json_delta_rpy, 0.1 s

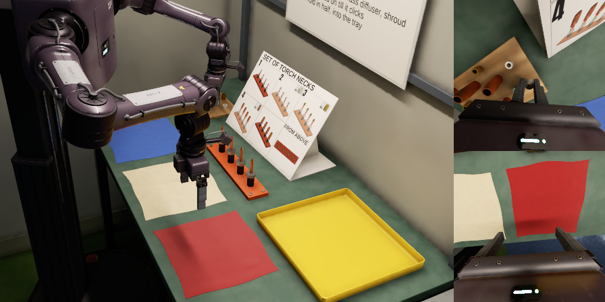R 400 -242 161, 0 0 -100, 49 -87 0, 110. L 392 450 65, 0 0 -100, -10 -100 0, 17. Base. Camera 550 -1287 970, -5 84 -54, 100 8 3

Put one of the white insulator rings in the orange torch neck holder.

{"left": {"position": {"x": 0.4, "y": -12.6, "z": 12.3}, "grip": 0.13}}
